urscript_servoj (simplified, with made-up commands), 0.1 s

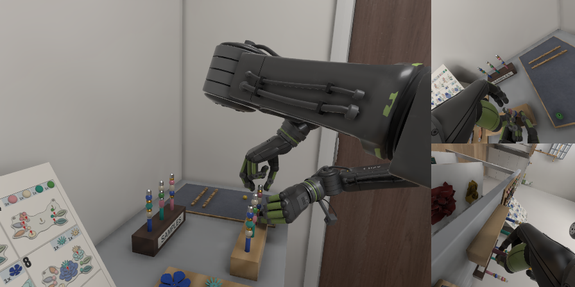R joints 69 -4 -96 41 -18 49 4, 535 216 69, 46 81 -37, -87 50 1, 1, tips 15 34 124, 16 55 125, 7 45 62, -10 43 56, -22 41 51. L joints 101 28 -109 90 71 -101 131, 542 217 155, 1 0 -100, -31 -95 0, 20, tips 15 -29 125, 24 -64 125, 6 -65 125, -10 -41 66, -22 -39 60. Torso joints 472. Base. Camera -65 479 404, 95 -22 -21, -22 -97 3
right: servoj([1.2012, -0.0639, -1.6703, 0.7102, -0.3144, 0.8623, 0.0632])
right: rq_move(253)
right: set_thumb([0.015, 0.034, 0.124])
right: set_index([0.016, 0.055, 0.125])
right: set_middle([0.007, 0.045, 0.062])
right: set_ring([-0.010, 0.043, 0.056])
right: set_little([-0.022, 0.041, 0.051])
left: servoj([1.7590, 0.4959, -1.9034, 1.5680, 1.2470, -1.7624, 2.2934])
left: rq_move(201)
left: set_thumb([0.015, -0.029, 0.125])
left: set_index([0.024, -0.064, 0.125])
left: set_middle([0.006, -0.065, 0.125])
left: set_ring([-0.010, -0.041, 0.066])
left: set_little([-0.022, -0.039, 0.060])
set_torso([0.472])
set_base([0.000, 0.000, 0.0000])

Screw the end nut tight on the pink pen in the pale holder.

right: servoj([1.2018, -0.0609, -1.6708, 0.7161, -0.3148, 0.8594, 0.0641])
right: rq_move(254)
right: set_thumb([0.017, 0.049, 0.119])
right: set_index([0.019, 0.039, 0.119])
right: set_little([-0.021, 0.041, 0.051])
left: servoj([1.7829, 0.3525, -1.9959, 1.3073, 1.5123, -1.8498, 2.5704])
left: rq_move(200)
left: set_index([0.023, -0.064, 0.125])
left: set_ring([-0.010, -0.040, 0.066])
left: set_little([-0.021, -0.039, 0.060])
set_base([0.000, 0.000, -0.0002])
